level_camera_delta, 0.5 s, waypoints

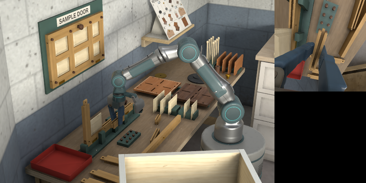R -99 1142 2021, -1 100 0, 88 0 -48, 19. Base. Camera 1310, 0 43 90, 100 0 0

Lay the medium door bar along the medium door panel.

R392452538500500500481 B500500500
